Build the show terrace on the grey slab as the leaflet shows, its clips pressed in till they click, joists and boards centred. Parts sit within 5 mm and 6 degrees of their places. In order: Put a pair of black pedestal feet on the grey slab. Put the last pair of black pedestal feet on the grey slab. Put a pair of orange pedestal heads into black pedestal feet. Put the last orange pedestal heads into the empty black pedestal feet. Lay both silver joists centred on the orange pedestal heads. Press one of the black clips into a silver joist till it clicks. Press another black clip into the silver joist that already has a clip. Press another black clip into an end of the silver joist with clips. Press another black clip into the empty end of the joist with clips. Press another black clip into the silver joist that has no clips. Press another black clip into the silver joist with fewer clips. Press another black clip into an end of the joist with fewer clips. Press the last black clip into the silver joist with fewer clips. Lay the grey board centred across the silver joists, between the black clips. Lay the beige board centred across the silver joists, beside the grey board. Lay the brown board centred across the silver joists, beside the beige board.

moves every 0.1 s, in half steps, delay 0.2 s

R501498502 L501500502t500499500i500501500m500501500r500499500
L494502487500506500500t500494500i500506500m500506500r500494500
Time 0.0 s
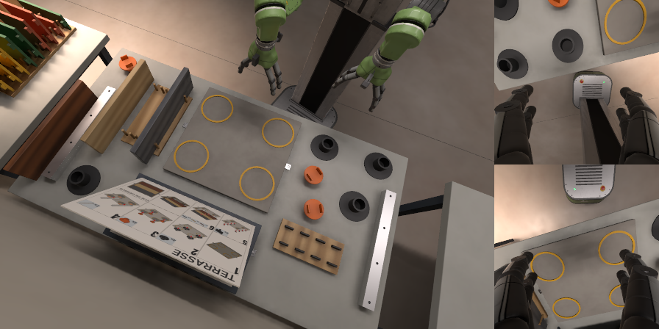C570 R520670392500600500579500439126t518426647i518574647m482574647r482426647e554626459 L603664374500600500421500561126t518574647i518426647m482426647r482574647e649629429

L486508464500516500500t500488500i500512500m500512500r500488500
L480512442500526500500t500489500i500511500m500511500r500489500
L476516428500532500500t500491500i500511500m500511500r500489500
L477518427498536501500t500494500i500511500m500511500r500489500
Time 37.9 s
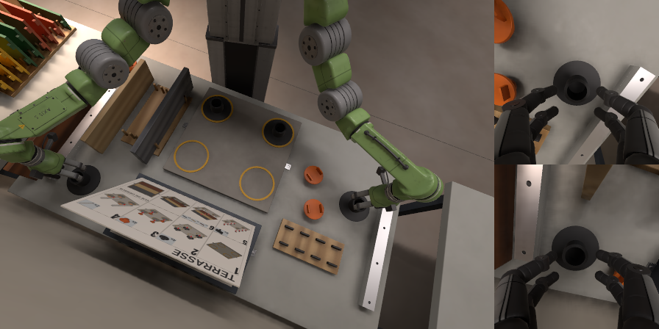C570 R357700310500600500599500489058t518463647i518537647m482537646r482463647e410629365 L616699286500600500600500506057t519537647i518463646m482463646r482537647e576642351

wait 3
R502498500 L502498504
hold
hold
R502498502
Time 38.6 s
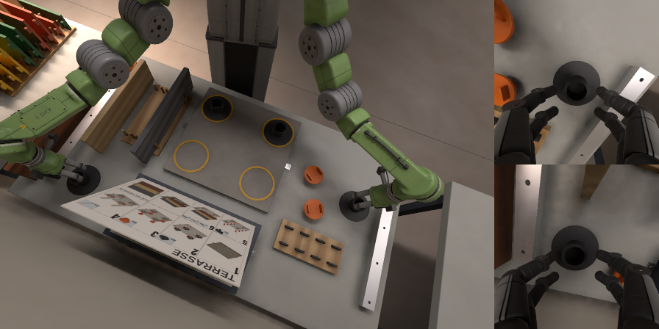C570 R357700309500600500599500489058t518463647i518537647m482537646r482463647e410630365 L617699286500600500600500506057t519537647i518463646m482463646r482537647e576642351

hold
R500500502e498508498 L500502502e500510496
R496516502 L500518500
R494534502 L500536500
R494546500 L500546498
R498554502 L498554502
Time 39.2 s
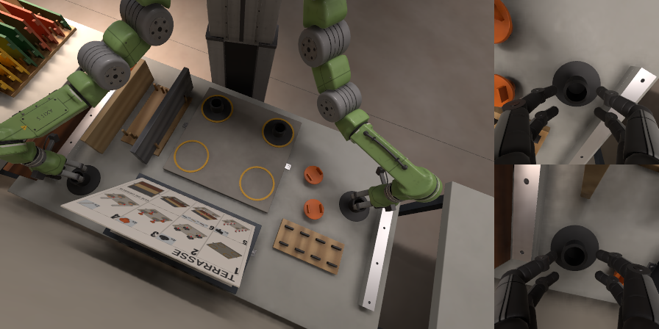C570 R357701309500600500599500489058t518463647i518537647m482537646r482463647e410631365 L617701286500600500600500506057t519537647i518463646m482463646r482537647e576644351

R500546502 L500546502
R502532504 L500532502
R500514502 L500516502
hold
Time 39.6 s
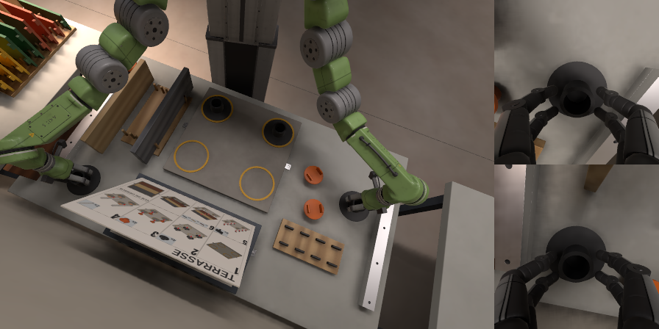C570 R356713309500600500599500489058t518463647i518537647m482537646r482463647e408633363 L617713286500600501600500506057t519537647i518463646m482463646r482537647e576645351

hold
hold
R502498502t500505500i500495500m500495500r500505500 Lt500495500i500505500m500505500r500495500
hold
Rt500505500i500495500m500495500r500505500 Lt500495500i500505500m500505500r500495500
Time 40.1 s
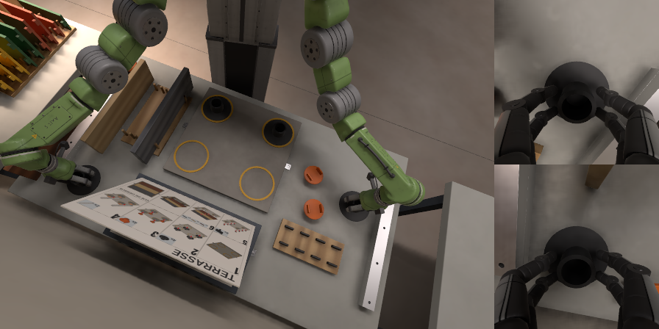C570 R356714309500600500599500489058t518463647i518537647m482537646r482463647e408633363 L617714286500600500600500506057t519537647i518463646m482463646r482537647e576645351

Rt500505500i500495500m500495500r500505500 Lt500495500i500505500m500505500r500495500
Rt500505500i500495500m500495500r500505500 Lt500495500i500505500m500505500r500495500
Rt500505500i500494500m500495500r500505500 Lt500495500i500505500m500505500r500495500
Rt500505500i500494500m500495500r500505500 Lt500495500i500505500m500505500r500495500
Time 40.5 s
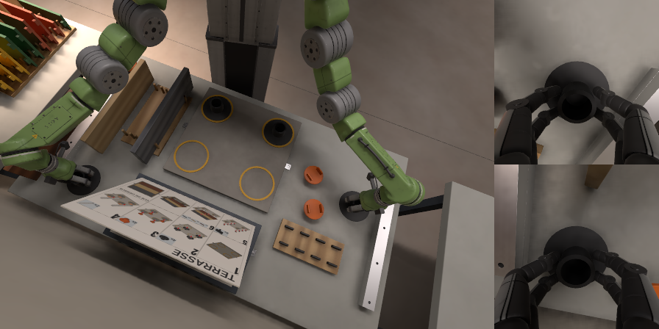C570 R356714309500600500599500489045t518470647i518531647m482531646r482469647e408633363 L617714286500600500600500506044t519530647i518470647m482470647r482531647e576645351

Rt500501500i500498500m500496500r500505500 Lt500500499i500499500m500501500r500495500
Rt500502500i500498499m500499500r500501500 Lt500498499i500502499m500502499r500498499
Rt500508498i500489497m500491498r500509498 Lt500491498i500511497m500511497r500490497
Rt500514496i500480494m500482495r500518495 Lt500486497i500519495m500519495r500484495
Rt500513496i500482495m500483495r500517495
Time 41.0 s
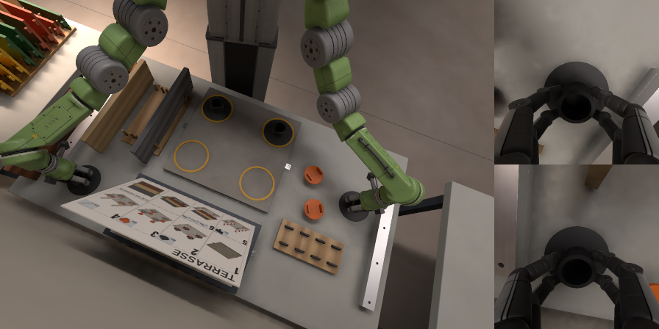C570 R356714309500600500599500489039t518473647i518528647m482528647r482473647e408633363 L617714286500600500600500506040t519528646i518472646m482472647r482526647e576645351

R500482502 L500482502
R500452502 L500454504
R502422504 L488428506m500516495
R508400506i500481494m500483495r500517494 L468414511t499487496i500517495m500517495r500484495
R520392508t500514495i500479493m500481494r500519493 L442420515t499485495i500520494m500520494r500481494
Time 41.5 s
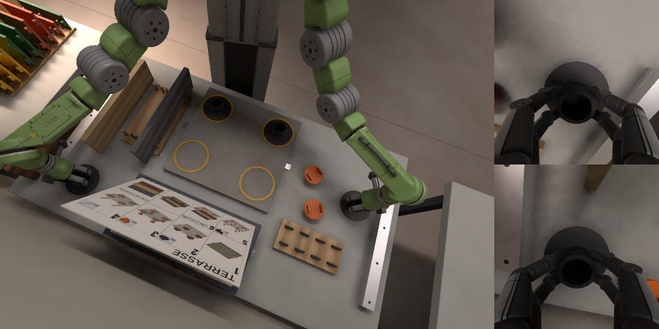C570 R356707309500600500599500489036t518475647i518526647m482526646r482475647e410632365 L616708286500600500600500506037t519526647i518474646m482474646r482525646e575645352

R532394509t500516495i500477492m500478493r500521493 L418440519t499484495i500522493m500522493r500479493
R548402511t500516494i500476491m500477492r500522492 L402464522t500483494i500523492m500523492r500478492
R562410513 L396480524
R578422515 L392490524500500502500
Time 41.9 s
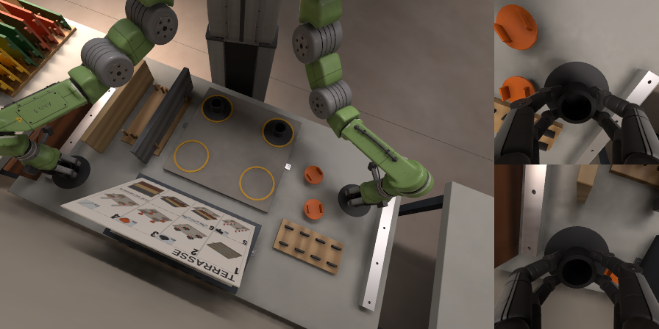C570 R360688310499600499599501489035t519475646i518526647m482526646r482475646e413629367 L605694289501600500600499506036t519526647i518474646m482474646r482525646e569646356

R590436516e550478525 L392496524e474508520
R600450514 L392500524
R608464512 L392502526
R610476512 L392502526
